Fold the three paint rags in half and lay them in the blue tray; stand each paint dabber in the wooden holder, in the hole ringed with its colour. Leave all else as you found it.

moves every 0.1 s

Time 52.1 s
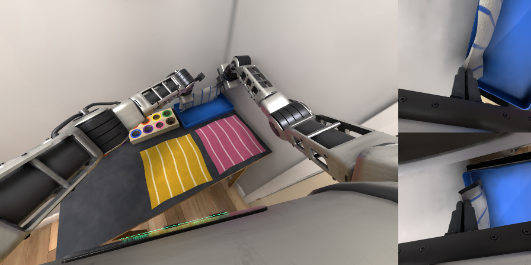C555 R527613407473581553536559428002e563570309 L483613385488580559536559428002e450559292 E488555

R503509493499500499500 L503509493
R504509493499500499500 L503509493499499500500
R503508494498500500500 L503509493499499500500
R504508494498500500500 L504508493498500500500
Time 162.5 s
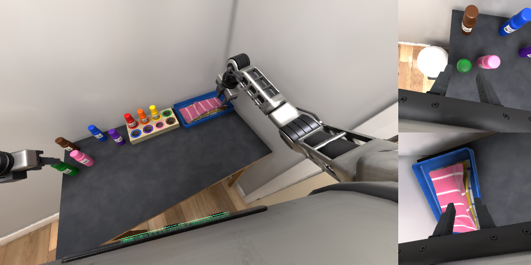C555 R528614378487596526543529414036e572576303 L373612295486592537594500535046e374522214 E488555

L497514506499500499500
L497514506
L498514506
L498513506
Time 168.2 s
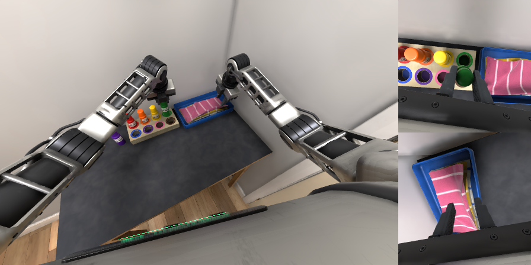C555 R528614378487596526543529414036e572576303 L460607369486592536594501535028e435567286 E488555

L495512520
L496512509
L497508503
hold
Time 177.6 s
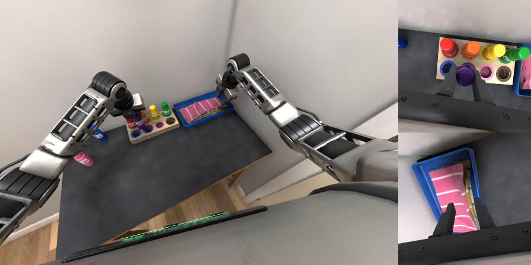C555 R528614378487596526543529414036e572576303 L437607347486592536594501535028e410577266 E488555

L515513508
L506511504
L501507500
hold
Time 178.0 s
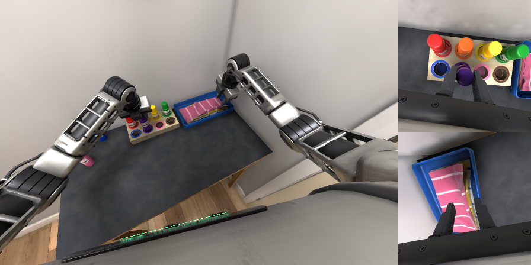C555 R528614378487596526543529414036e572576303 L439611349486592537594500535028e413578268 E488555

L500500500
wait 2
L500502500
L500504500
L500505500
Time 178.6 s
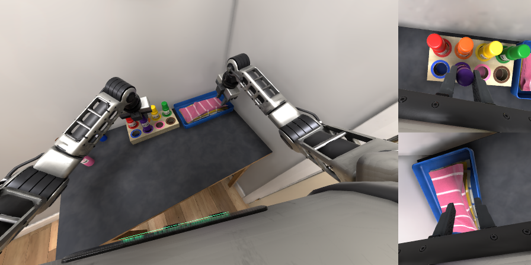C555 R528614378487596526543529414036e572576303 L439612349486592536594500535028e413578267 E488555

L500505500
L500505500
L500505499
L500505500
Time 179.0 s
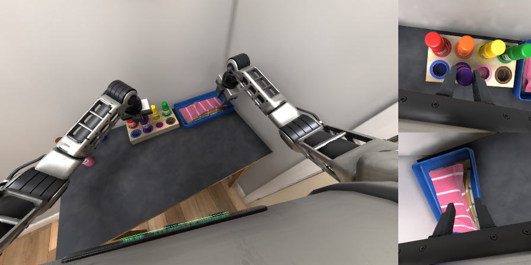C555 R528614378487596526543529414036e572576303 L439614349486592536594500535028e413579267 E488555

L500505500
L501505500
L500506500
L500506500
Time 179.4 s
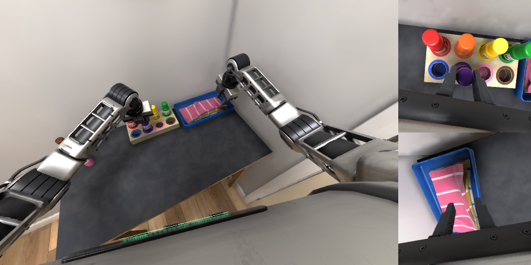C555 R528614378487596526543529414036e572576303 L440616349486592537594500535028e414580266 E488555

L500505500
L500505500
L500505500
hold
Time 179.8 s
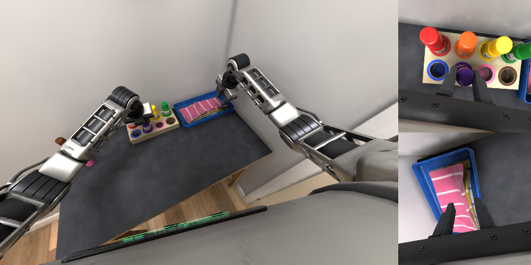C555 R528614378487596526543529414036e572576303 L439619349486592537594500535028e414580266 E488555

hold
L500501500500500500518
hold
hold
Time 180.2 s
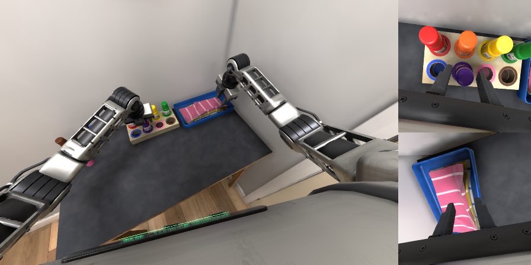C555 R528614378487596526543529414036e572576303 L439619349486592537594500535046e414581266 E488555

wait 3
L500499499
L501494497
L502486494
L498475490500499499500
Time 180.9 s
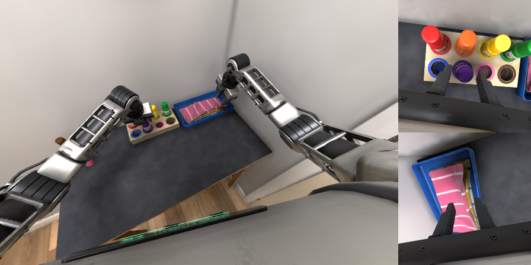C555 R528614378487596526543529414036e572576303 L440617348486592537594500535046e413580265 E488555

L491468487
L478475487
L467487488
L458496491e473491482
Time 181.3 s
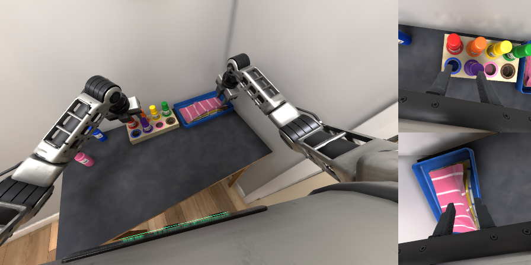C555 R528614378487596526543529414036e572576303 L431606342486592537593500536046e406578261 E488555

L453498493
L451499494
L452501493
L453503493
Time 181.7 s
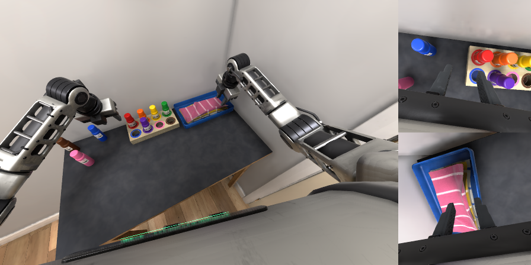C555 R528613378487596526543529414036e572576303 L413606340487592537593499536046e396573253 E488555

L455505493
L457507492
L460507493
L469506495
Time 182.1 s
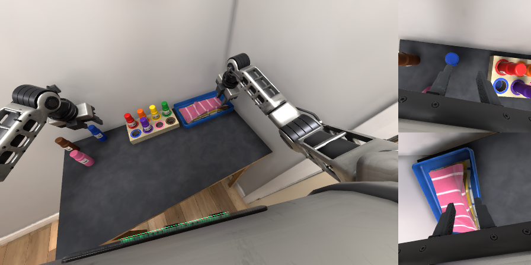C555 R528613378487596526543529414036e572576303 L392608336487592536594499535046e390570245 E488555

L480504497
L491502498
hold
hold
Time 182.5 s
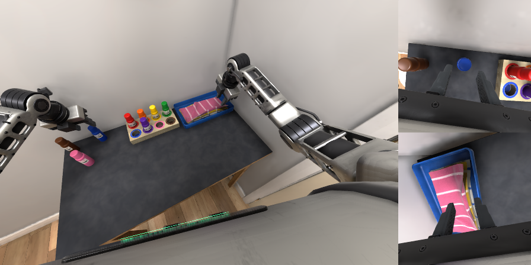C555 R528613378487596526543529414036e572576303 L387609335487592537593499536046e388569243 E488555

hold
L500503501
L500505503
L499509504
L498511506500501501500
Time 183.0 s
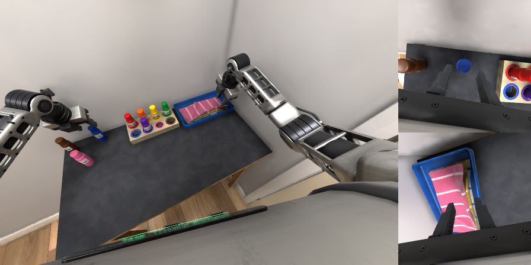C555 R528613378487596526543529414036e572576303 L386612336487592536593499536046e389570244 E488555

L498514506
L498514506
L498514506
L498513505
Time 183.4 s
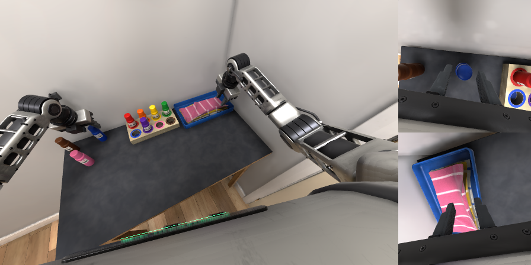C555 R528613378487596526543529414036e572576303 L385618338486592536594500535046e391572246 E488555

L499510504
L499507502
L499503502
hold
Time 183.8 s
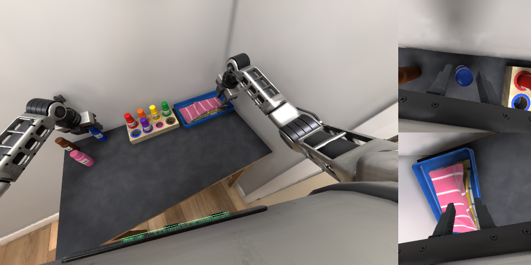C555 R528613378487596526543529414036e572576303 L385621340486592536594500535046e392573247 E488555

hold
L500500499500500500495
hold
L500500500500500500495
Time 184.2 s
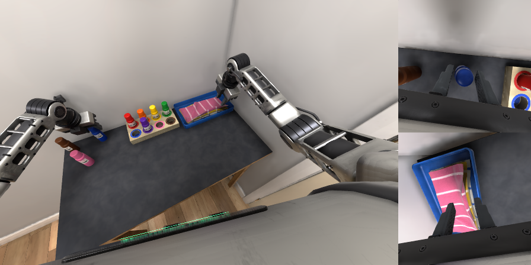C555 R528613378487596526543529414036e572576303 L385621340486592537594500535041e392573247 E488555

hold
L500500500500500500495
hold
L500500500500500500495
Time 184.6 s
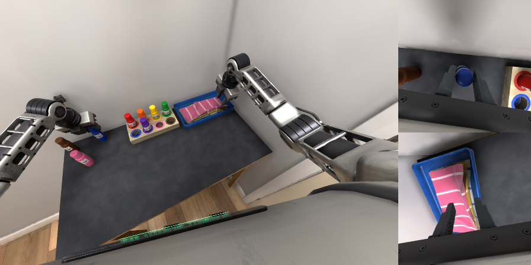C555 R528613378487596526543529414036e572576303 L385621340486592537594500535031e392573247 E488555

hold
L500500500499500500495
hold
L500500500500500500500
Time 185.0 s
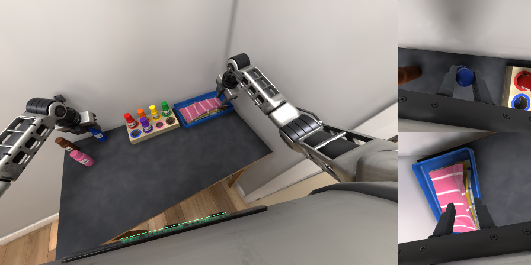C555 R528613378487596526543529414036e572576303 L385621340486592536594501535029e392573248 E488555

hold
hold
hold
L500495500
L501489500
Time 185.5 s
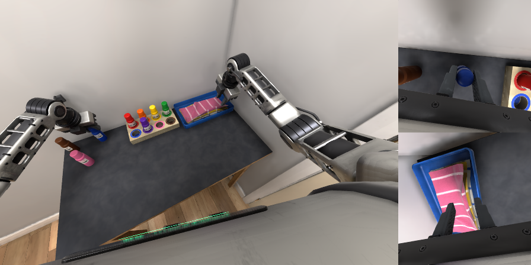C555 R528613378487596526543529414036e572576303 L385620340486592536594501535029e392572248 E488555

L503482499
L507477498501499500500
L516477498
L525480499
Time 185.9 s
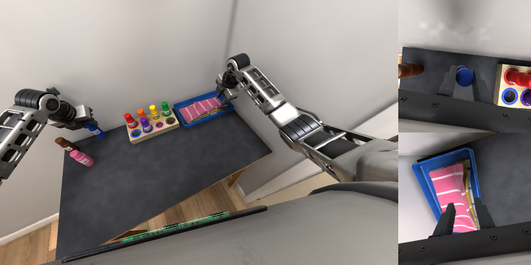C555 R528613378487596526543529414036e572576303 L389612339486592537593500536029e391571247 E488555

L530485500
L531490500
L532494499
L533495499
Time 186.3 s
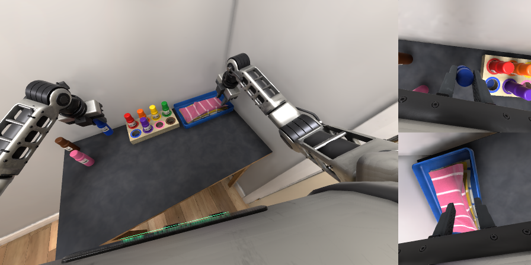C555 R528613378487596526543529414036e572576303 L402607339486592537593500536029e393572250 E488555

L532496500e508503509
L533498502
L532500504
L532502506500501499500
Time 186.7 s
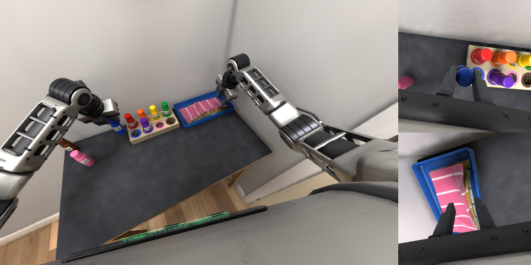C555 R528614378487596526543529414036e572576303 L416606340486592537593500536029e398575255 E488555

L529506507
L524510507
L514512505
L506511503
